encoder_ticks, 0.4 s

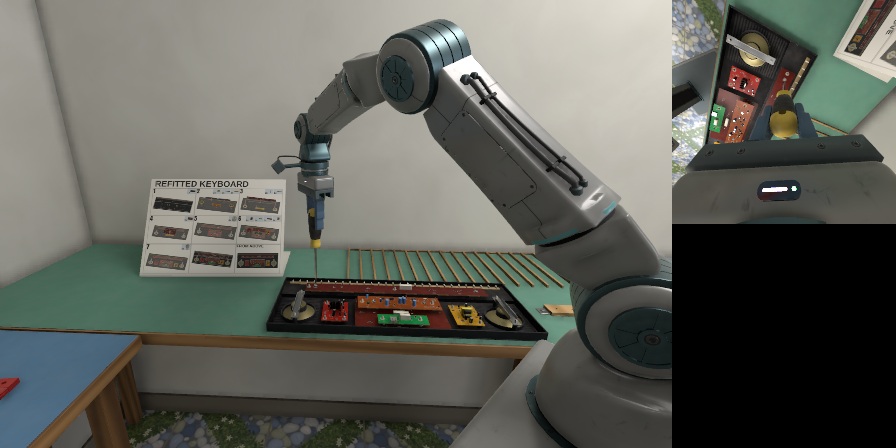R joints -18 41 -32 75 21 70 -91, 657 -10 201, 0 -2 -100, 97 -24 0, 31. Torso joints 494. Base. Camera 45 465 445, 71 -63 -30, -66 -75 1
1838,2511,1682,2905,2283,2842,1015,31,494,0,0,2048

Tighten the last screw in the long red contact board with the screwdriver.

1825,2523,1660,2917,2309,2828,1135,22,494,0,0,2048
